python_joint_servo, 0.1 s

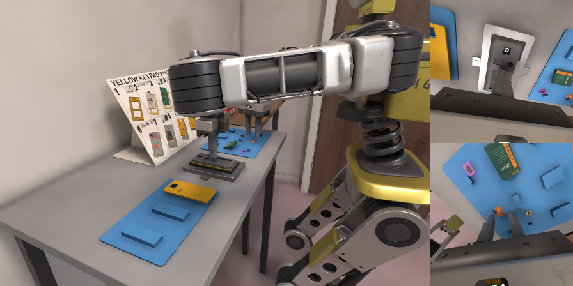R joints 78 48 -94 125 -104 84 12, 335 -154 35, 0 1 -100, 92 -40 0, 30. L joints 84 31 -97 107 -98 82 72, 402 87 46, 0 0 -100, -8 -100 0, 0. Torso joints 395. Base. Camera 157 700 362, 33 -86 -39, -93 -35 -2
right.servo_j([1.360, 0.845, -1.646, 2.190, -1.819, 1.459, 0.207])
right.gripper.move(0.030)
left.servo_j([1.474, 0.544, -1.690, 1.860, -1.702, 1.431, 1.252])
left.gripper.move(0.000)
torso.move(0.395)
base.move(0.000, 0.000, 0.000)

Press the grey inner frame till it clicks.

left.servo_j([1.467, 0.534, -1.691, 1.828, -1.705, 1.424, 1.230])
